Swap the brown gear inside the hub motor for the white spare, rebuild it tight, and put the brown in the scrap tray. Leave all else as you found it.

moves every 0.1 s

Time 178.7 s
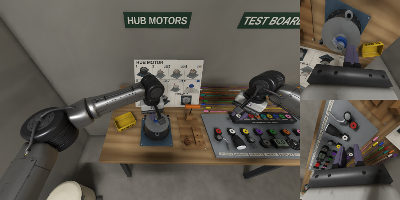C546 R595609331500600500429500570022e629571257 L497617335500600499402500482000e427575291 E500546

L509499528e525494502
L517500520
L522501509
L525499500
L524499489
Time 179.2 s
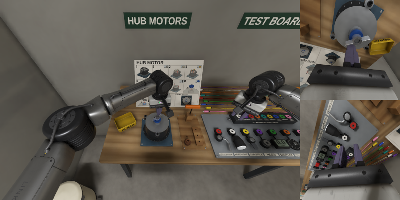C546 R595610331500600500429500570022e629571257 L505617341500600499402500482000e441574292 E500546

L520500479
L511501471
L502501468
L492501472
L484500479e473499499
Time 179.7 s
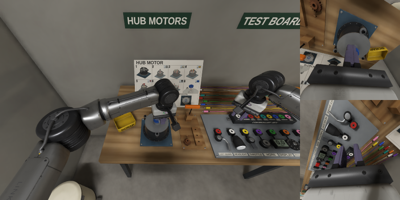C546 R595610331500600500429500570022e629571257 L508617327500600500402500482000e436576292 E500546

L478500490e474496499
L476500500e477498498
L476501511
L480500520
L488500528
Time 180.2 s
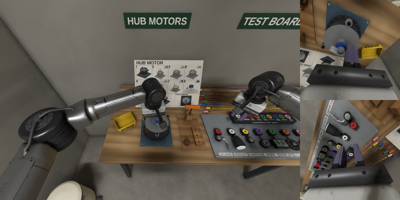C546 R595610331500600500429500570022e629571257 L498618329500600500402500482000e426575291 E500546

L496499531
L506500529
L515500522
L522500512
L525500502
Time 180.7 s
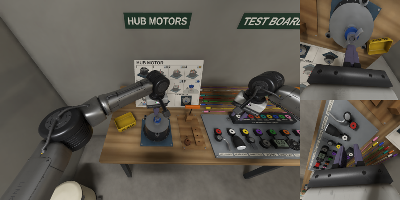C546 R595610331500600500429500570022e629571257 L503618342500600499402500482000e438575292 E500546

L524500491
L521500481
L513500472e495498501
L505500468
L494501471
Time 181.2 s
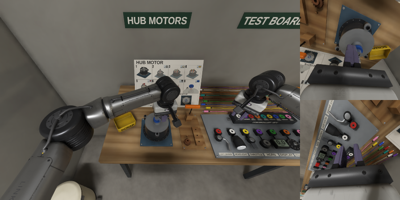C546 R595609331500600500429500570022e629571257 L510617330500600500402500482000e439574292 E500546

L486500478
L479500488
L476500497
L476501507
L479501518
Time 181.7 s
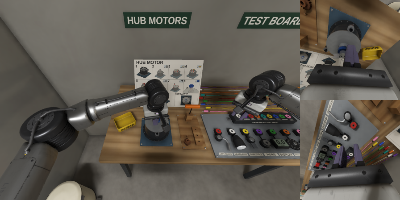C546 R595609331500600500429500570022e629571257 L499617327500600500402500482000e427575291 E500546

L486500527
L494500531
L504499530
L513499524
L520500514
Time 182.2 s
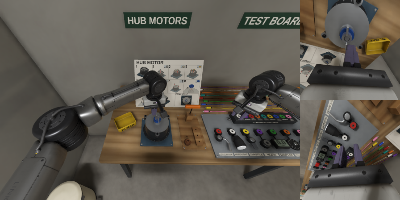C546 R595609331500600500429500570022e629571257 L500617341500600499402500482000e434575291 E500546

L524500505e526495500
L525500494
L522500483
L515501474
L507500469
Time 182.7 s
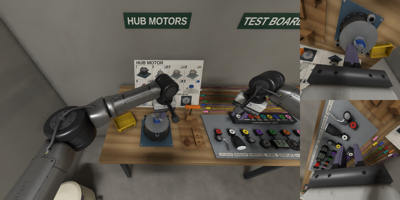C546 R595609331500600500429500570022e629571257 L510617336500600500402500482000e441574291 E500546

L497500469
L488501475
L480501485
L476500494
L476500505
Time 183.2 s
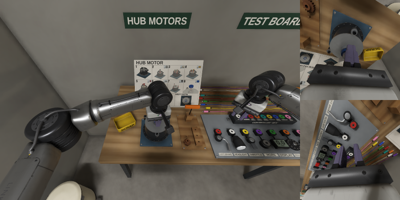C546 R595609331500600500429500570022e629571257 L502617325500600500402500482000e429576291 E500546

L478501516e488496499
L484500526
L492499531
L501500530
L509499525
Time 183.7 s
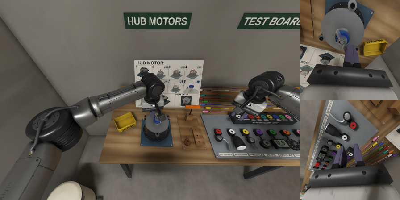C546 R595610331500600500429500570022e629571257 L498618339500600499402500482000e430575291 E500546

L509495514
L504491505
L500492501
hold
hold
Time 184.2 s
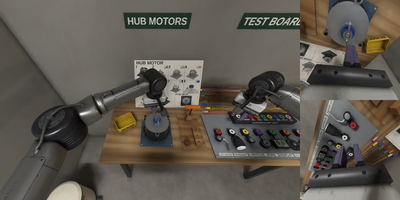C546 R595610331500600500429500570022e629571257 L499615341500600500402500482000e435574291 E500546

hold
hold
L504500493500500500518
L508500485
L510500482
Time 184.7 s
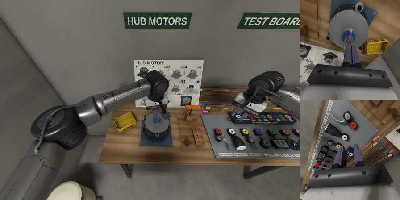C546 R595610331500600500429500570022e629571257 L501615338500600500402500482000e434574291 E500546

L509501483
L505503490
L501506497
L500507500
L500506500
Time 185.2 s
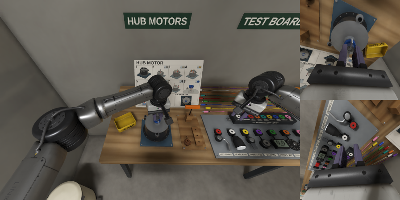C546 R595610331500600500429500570022e629571257 L504618333500600500402500482018e434575291 E500546

hold
L500501500
hold
hold
L500500500500500500482
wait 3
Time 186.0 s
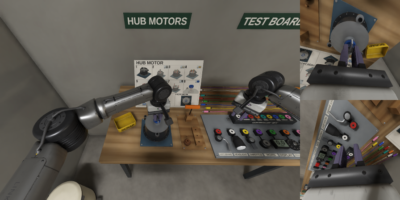C546 R595610331500600500429500570022e629571257 L504618333500600500402500482009e434576291 E500546

hold
hold
L500500500500506500500
L500500500500517500500e500497500
L500500500500524500500
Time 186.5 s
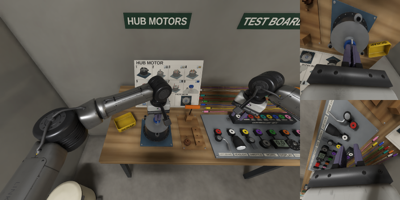C546 R595610331500600500429500570022e629571257 L504618334500600500401500489003e434576291 E500546

L500500500500526500500
L500500500500526500500
L500500500500526500500
L500500500500521500500
L500500500500511500500
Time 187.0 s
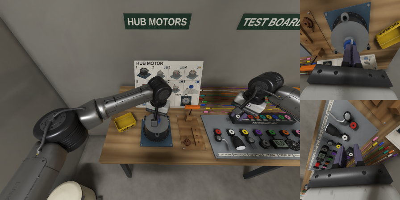C546 R595611331500600500429500570022e629571257 L504619334500600500407500537003e434576291 E500546

hold
hold
L500500500500502500525
hold
hold
hold
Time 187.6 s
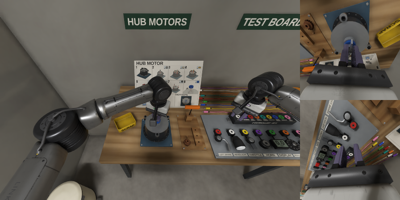C546 R595610331500600500429500570022e629571257 L504619334500600500408500540016e434576291 E500546

hold
hold
L500498500
L500490500
Re500500499 L503482499e502487500
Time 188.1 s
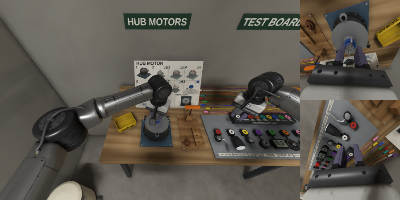C546 R595610331500600500429500570022e629571257 L504616333500600500409500540028e434575291 E500546

L511483496500497500500
L519491492500494500500
L530504487500491500500
L538516484500488500500
L542521482500487500500
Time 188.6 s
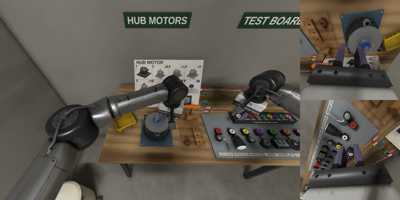C546 R595609331500600500429500570022e629570257 L516614328500600500404500528028e444573291 E500546

L542523482500488500500
L542524483500488500500e535510493
L540526484500488500500
L535531486501489500500
L529536487501491500500
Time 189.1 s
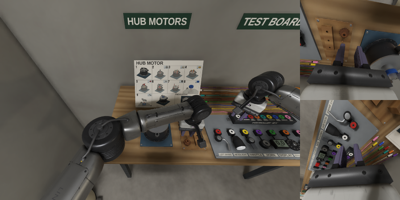C546 R595610331500600500429500570022e629570257 L540632319499600500400499504028e463581288 E500546

L518532492500495499500
L508526497500498499500
L502517500
L501510500
L500504500
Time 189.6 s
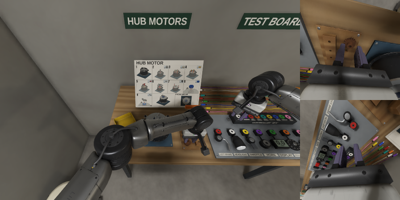C546 R595610331500600500429500570022e629570257 L544642317500600500400500500028e469588285 E500546

hold
hold
hold
hold
L500508500
L500515500
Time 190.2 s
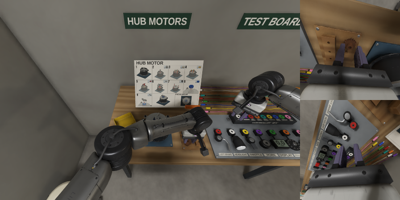C546 R595610331500600500429500570022e629570257 L544645318500600500400500500028e469589285 E500546

L500515500
L500509500
L500504500
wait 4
L500500500500500500472
hold
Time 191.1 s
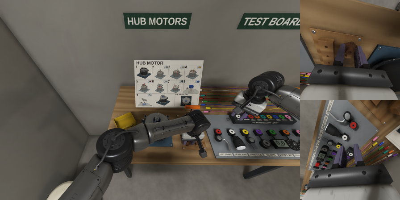C546 R595610331500600500429500570022e629570257 L544648317500600500400500500028e470592284 E500546

hold
hold
hold
hold
L500493500
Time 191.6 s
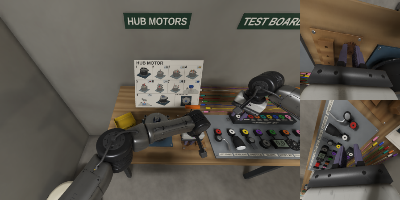C546 R595610331500600500429500570022e629570257 L544648317500600500400500500017e470592284 E500546

L500482500e497487503
L498469501500499500500e496478506
L494457503e491475507
L487452504500499500500
L479454506500498500500
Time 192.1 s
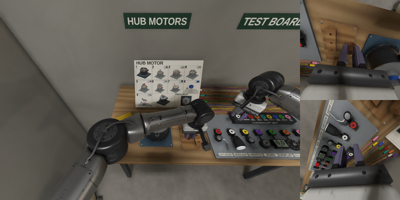C546 R595610331500600500429500570022e629570257 L542632318500600500400500499017e465581287 E500546

L471459509499497500500
L464465512499496501500
L458474513500495501500e463485508
L454481514500495500500e459487506
L451487515500495500500
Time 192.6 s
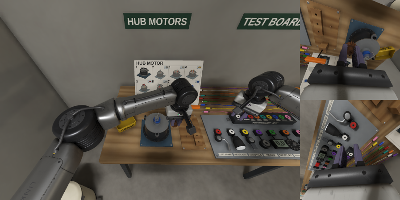C546 R595610331500600500429500570022e629570257 L523614324500600500400500492017e445572291 E500546

L450492515500495500500
L450496515500495500500
L450500515499495500500
L450502516499495500500
L450503516500495501500e462499493
